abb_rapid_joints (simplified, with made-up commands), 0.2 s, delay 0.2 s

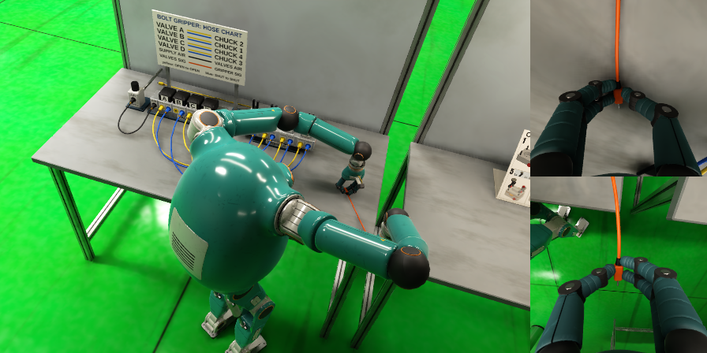R joints 42 117 -50 137 96 -61 88, 263 -400 86, 0 -1 -100, 66 -76 1, 6, tips 0 -12 144, 12 10 146, -12 11 146. L joints 94 9 -78 58 81 -84 39, 491 -92 17, 4 6 -100, -87 48 -1, 6, tips 0 12 145, 12 -11 146, -12 -12 147. Torso joints 475. Base. Camera -602 -663 1293, 50 47 -73, 74 -66 8
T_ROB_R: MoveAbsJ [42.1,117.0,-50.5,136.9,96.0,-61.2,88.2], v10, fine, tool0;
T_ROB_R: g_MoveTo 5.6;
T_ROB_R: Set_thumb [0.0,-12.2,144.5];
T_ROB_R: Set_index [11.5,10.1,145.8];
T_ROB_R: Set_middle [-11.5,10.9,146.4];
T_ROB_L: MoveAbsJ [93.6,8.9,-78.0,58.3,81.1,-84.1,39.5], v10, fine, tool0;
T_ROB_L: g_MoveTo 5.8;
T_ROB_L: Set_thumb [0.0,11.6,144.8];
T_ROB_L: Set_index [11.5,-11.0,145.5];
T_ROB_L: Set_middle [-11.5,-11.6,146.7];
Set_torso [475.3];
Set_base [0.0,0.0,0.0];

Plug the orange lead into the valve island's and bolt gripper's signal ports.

T_ROB_R: MoveAbsJ [43.4,119.1,-49.7,137.4,98.8,-61.3,84.4], v50, fine, tool0;
T_ROB_R: g_MoveTo 0.0;
T_ROB_R: Set_thumb [0.0,7.4,134.6];
T_ROB_R: Set_index [11.5,-3.4,139.4];
T_ROB_R: Set_middle [-11.5,-5.7,138.8];
T_ROB_L: MoveAbsJ [94.2,9.6,-77.5,59.4,81.4,-84.8,38.5], v30, fine, tool0;
T_ROB_L: g_MoveTo 0.0;
T_ROB_L: Set_thumb [0.0,-8.3,134.5];
T_ROB_L: Set_index [11.5,2.8,139.2];
T_ROB_L: Set_middle [-11.5,5.4,139.6];
